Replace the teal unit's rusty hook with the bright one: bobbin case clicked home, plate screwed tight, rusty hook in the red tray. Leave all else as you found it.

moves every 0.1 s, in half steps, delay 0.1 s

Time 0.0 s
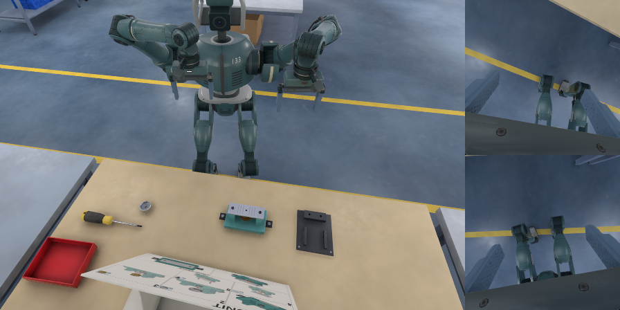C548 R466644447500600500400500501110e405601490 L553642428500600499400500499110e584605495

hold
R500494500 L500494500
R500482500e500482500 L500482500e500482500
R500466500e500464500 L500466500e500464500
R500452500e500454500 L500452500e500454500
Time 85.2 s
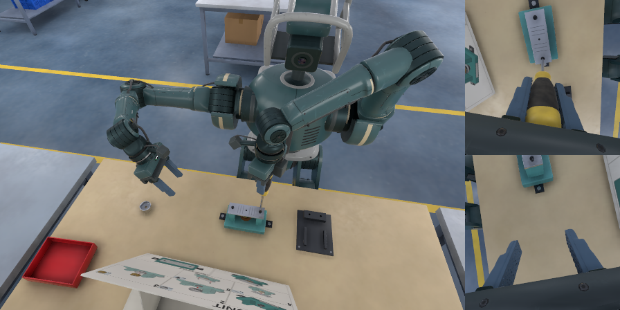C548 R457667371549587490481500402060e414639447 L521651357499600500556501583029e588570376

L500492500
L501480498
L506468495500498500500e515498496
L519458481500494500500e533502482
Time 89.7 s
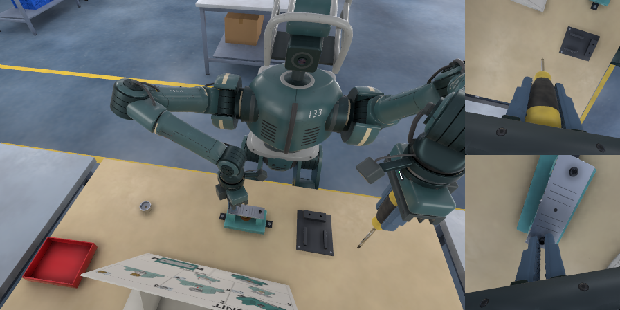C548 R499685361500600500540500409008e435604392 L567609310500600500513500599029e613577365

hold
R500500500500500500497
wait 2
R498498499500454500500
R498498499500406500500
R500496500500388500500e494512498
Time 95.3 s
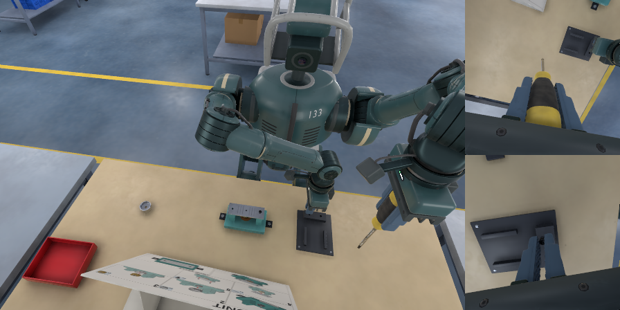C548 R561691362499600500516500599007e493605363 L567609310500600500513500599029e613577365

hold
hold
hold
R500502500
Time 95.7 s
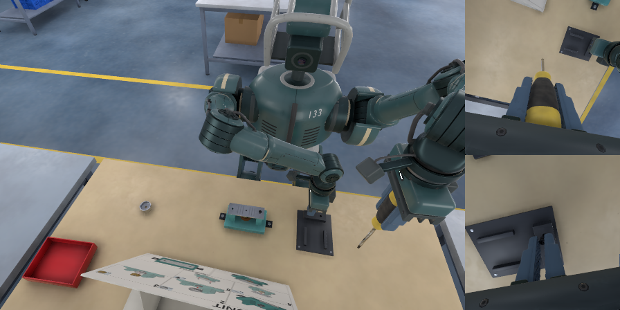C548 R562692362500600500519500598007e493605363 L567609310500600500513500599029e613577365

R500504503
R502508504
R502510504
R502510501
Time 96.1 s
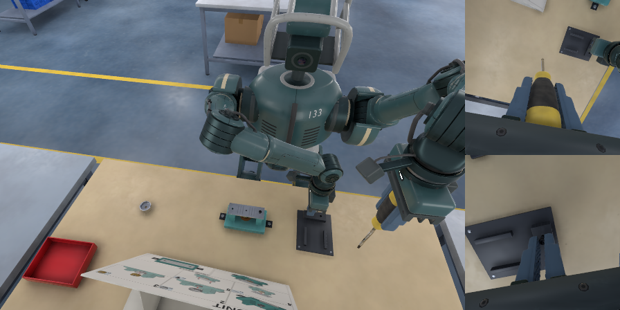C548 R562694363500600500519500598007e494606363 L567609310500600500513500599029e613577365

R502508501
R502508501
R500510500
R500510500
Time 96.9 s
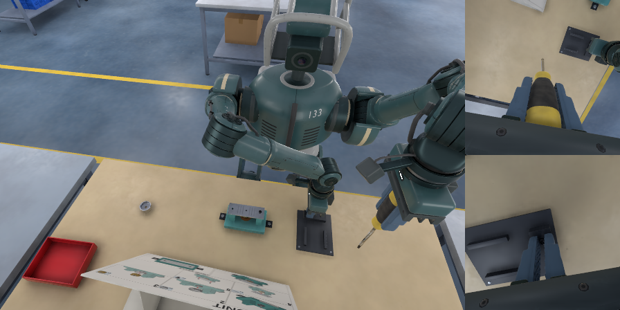C548 R562697363500600500519500598007e495608362 L567609310500600500513500599029e613577365

hold
hold
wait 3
R500500500500500500509
hold
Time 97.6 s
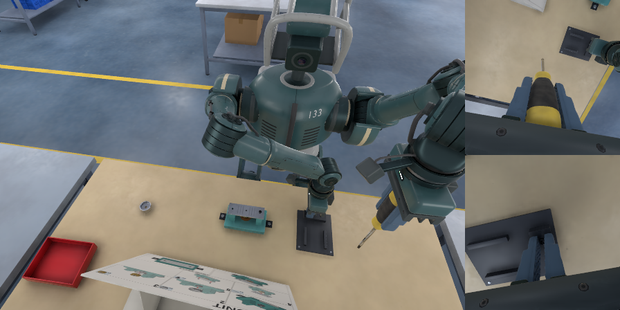C548 R562697363500600500519500598007e495608362 L567609310500600500513500599029e613577365

hold
hold
R500498500
R500486500
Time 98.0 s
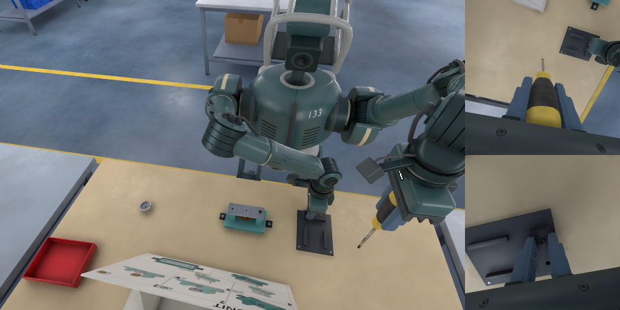C548 R562697363500600500519500598016e495608362 L567609310500600500513500599029e613577365

R499472502500502500503
R492462501500514500500
R482460497500530500500
R465468494500556500500
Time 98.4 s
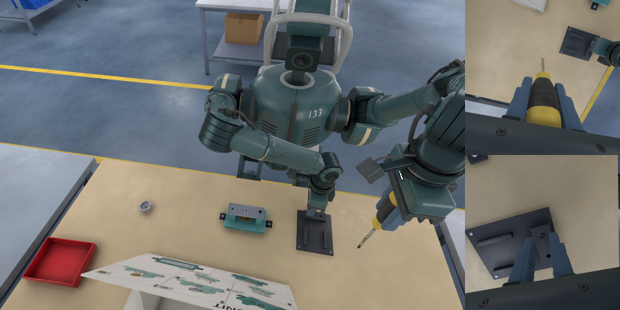C548 R560690363500600500529500596019e491603364 L567609310500600500513500599029e613577365

R450476493500580500500
R442480495500594500500
R440484494499600502500
R439486492499600502500e464454536
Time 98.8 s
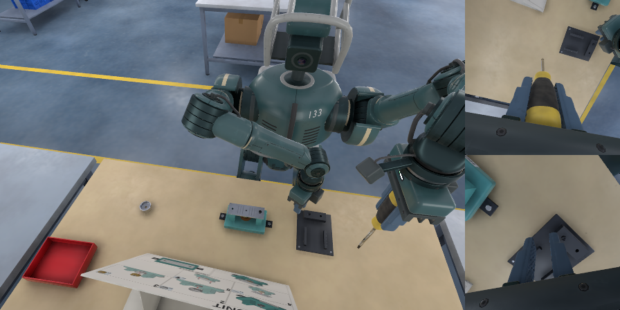C548 R549685361500600500581500558019e482595369 L567609310500600500513500599029e613577365

R439484492500600500500
R440484494498600499500
R440484494500600500500
R440484494500598500500
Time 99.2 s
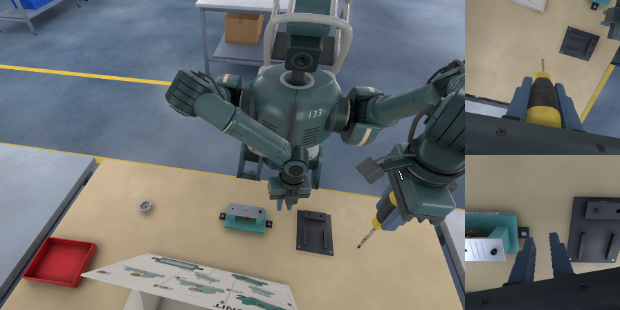C548 R535682360500600500599500488019e474587377 L567609310500600500513500599029e613577365

R440484494500598500500
R443486493500596500500
R446488493500588500500e488468541
R462498495500562500500e497478528
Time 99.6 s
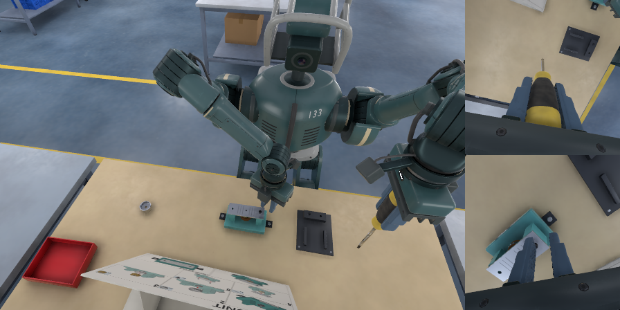C548 R523679358501600500568500427019e469580386 L567609310500600500513500599029e613577365

R480506497500536500500e502490511
R491508499502516501500
hold
hold
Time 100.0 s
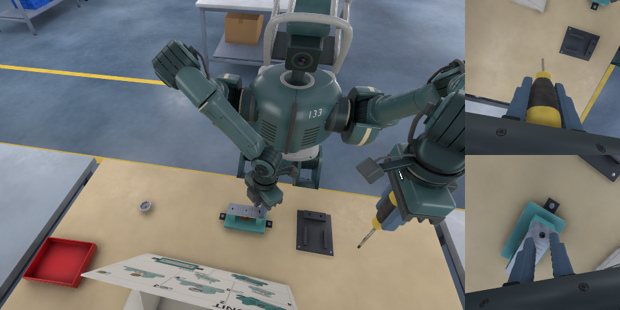C548 R520680357500600501555500416019e469579388 L567609310500600500513500599029e613577365

hold
R502510501499498502496
R502518501
R500522500500500500500
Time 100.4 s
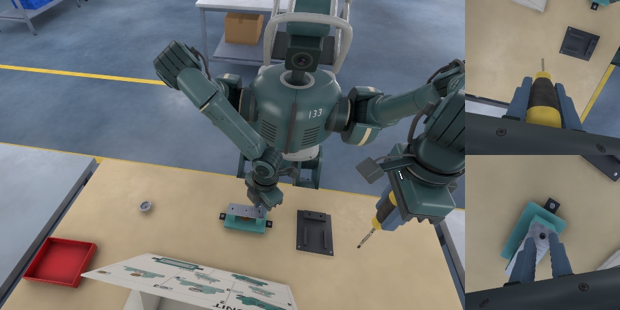C548 R521682358499600500555500417015e470579387 L567609310500600500513500599029e613577365

R500520500
R500514500
hold
hold
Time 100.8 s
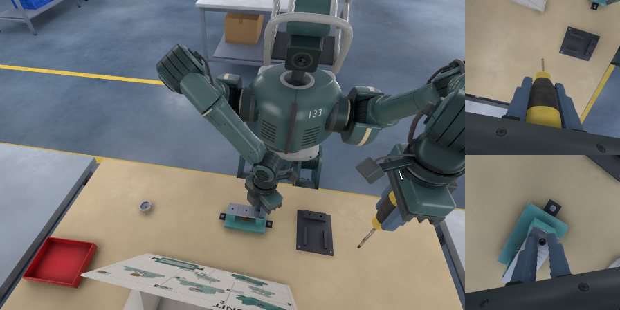C548 R520685358500600500555500417015e471580385 L567609310500600500513500599029e613577365

R500498500500500500493
hold
R500500500500500500493
R500500500500500500497
hold
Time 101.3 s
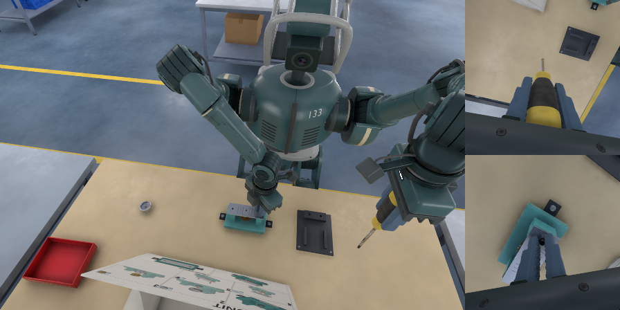C548 R520685358500600500555500417008e471580385 L567609310500600500513500599029e613577365

R500500500500500500497
R500500500500500500497
R500500500500500500497
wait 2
R500498500500454500500
R500498500500406500500
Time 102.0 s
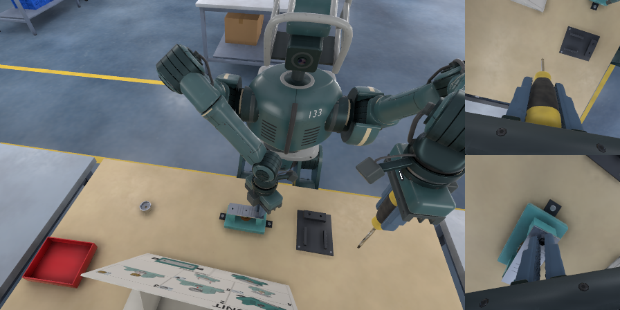C548 R520685358500600500565500424008e470581385 L567609310500600500513500599029e613577365

R500496500500388500500
R500494500500386500500
R500494500500388500500
R500494500500386500500
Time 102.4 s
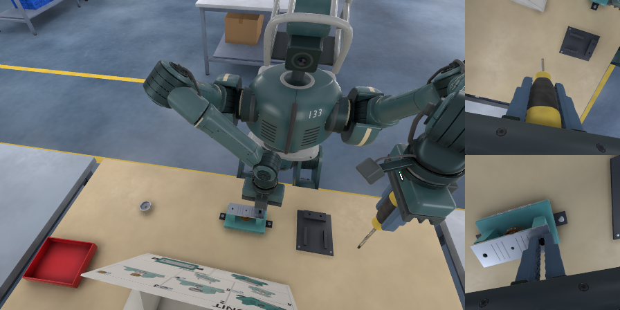C548 R520685358500600500600500497008e461589381 L567609310500600500513500599029e613577365

R500494500500386500500e474528491
R500494500502386501500
R500494500502388501500
R500494500500388500500e479528492
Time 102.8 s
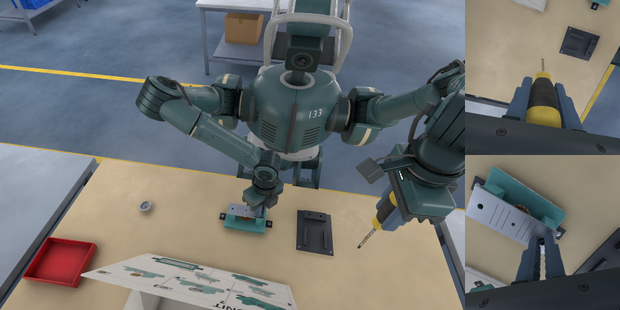C548 R521685358499600500569500572008e456596378 L567609310500600500513500599029e613577365

R500494500501386498500
R500494500500386500500e485524494
R500494500500384500500
R500494500500384500500
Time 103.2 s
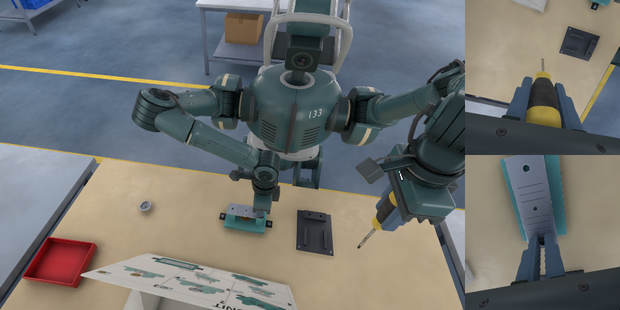C548 R520685358500600500493500600008e453602376 L567609310500600500513500599029e613577365

R500494500500386500500e491520496
R500494500500386500500
R500494500502386501500
R500494500502388501500e494518495
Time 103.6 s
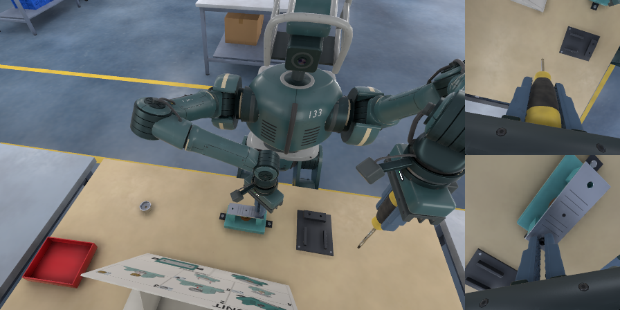C548 R520684358500600500421500561008e450607375 L567609310500600500513500599029e613577365

R500498500500386500500
R500502503500384500500e492518497
R499502502502386501500
R499500502502388501500
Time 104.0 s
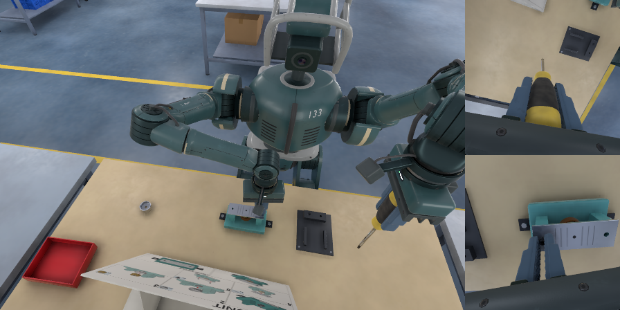C548 R520684358500600500402500482008e449611374 L567609310500600500513500599029e613577365

R500500500500386500500e495516496
R500502500500394500500
R500500500500432500500
R500500500500474500500
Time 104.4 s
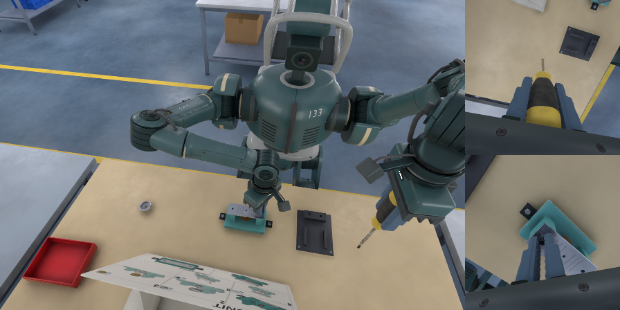C548 R520684358500600500436500423008e448614373 L567609310500600500513500599029e613577365

hold
hold
R502484501
R502470501500502500500
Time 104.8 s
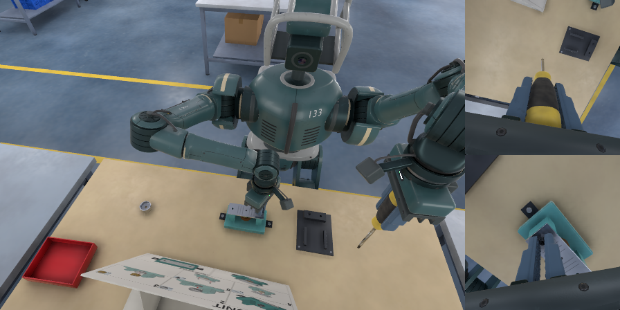C548 R520683358500600500438500421008e448614373 L567609310500600500513500599029e613577365

R507464500500512500500
R516470502502528501500
R533486502500550500500e534474490
R546502504500570500500e547474483
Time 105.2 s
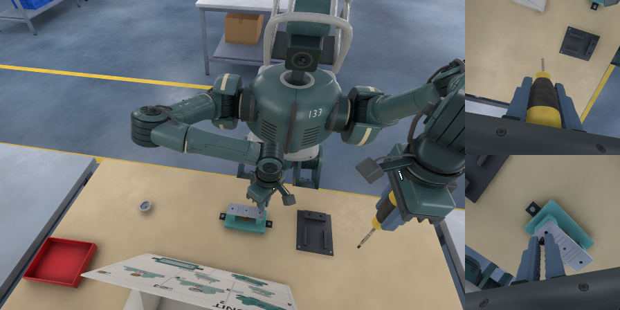C548 R523677358500600500427500431008e449611374 L567609310500600500513500599029e613577365

R552512503500580500500e554480477
R552514503500584500500e555482478
R554516504498586499500e557484482
R555514503498586499500e559484484
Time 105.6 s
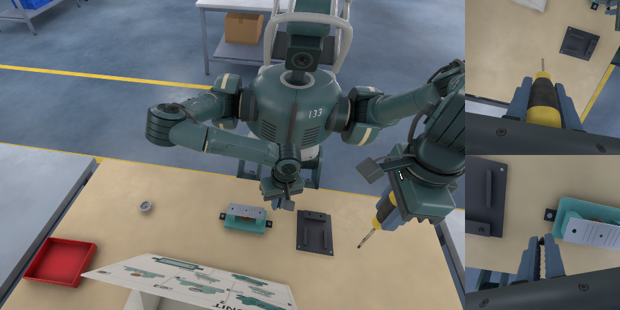C548 R536680359500600500400500492008e464605369 L567609310500600500513500599029e613577365

R554516504500584500500e559484486
R552514503500584500500e560484489
R552516503498584499500e560486492
R554516504498584499500e561486495
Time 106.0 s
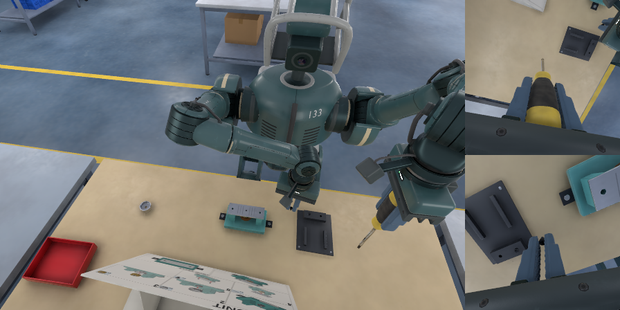C548 R547683360499600500414499551008e477602366 L567609310500600500513500599029e613577365

R554514504498584499500e561488498
R555514503498584499500e562488500
R555516503498584499500e565488503
R555516503498586499500e565490506
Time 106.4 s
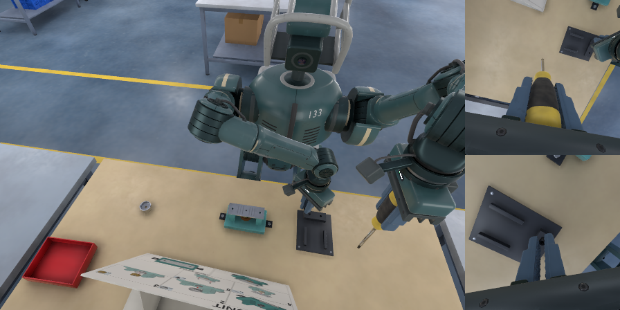C548 R559686361500600500460500591008e491599366 L567609310500600500513500599029e613577365

R552516503498584499500e563492509
R549516504501578498500e559494511
R535520503501556498500e545500506
R520524503498534499500e529506501
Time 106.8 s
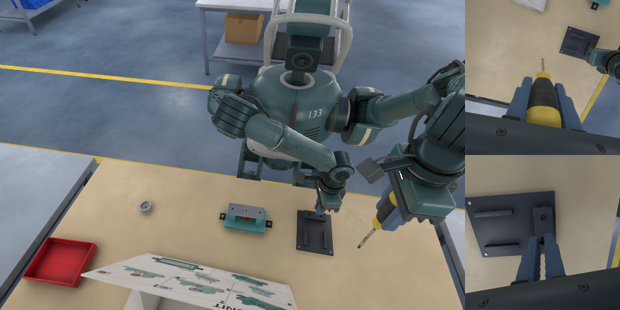C548 R569690361500600501512499599008e503598368 L567609310500600500513500599029e613577365

R509516501498514499500e514504501
Re504502501
hold
hold
hold
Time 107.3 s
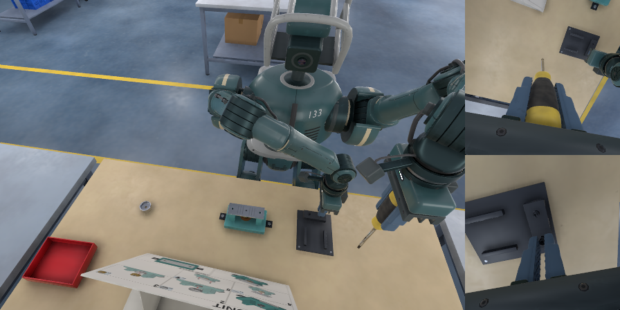C548 R570692362500600500519500598008e505599368 L567609310500600500513500599029e613577365

R501504498
R504506498
R504508498
R504508498
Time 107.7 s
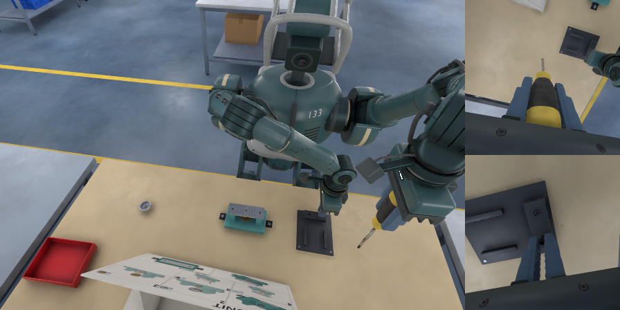C548 R570693361500600500518500598008e506600368 L567609310500600500513500599029e613577365

R501508498
R500508500
R500510500
R500510500
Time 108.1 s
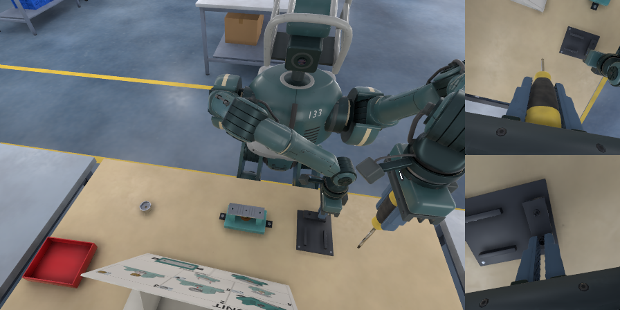C548 R571695361500600500518500598008e506601367 L567609310500600500513500599029e613577365

R500510500
R500510500e499514492
R500510500e494520488
R500508500e494520488
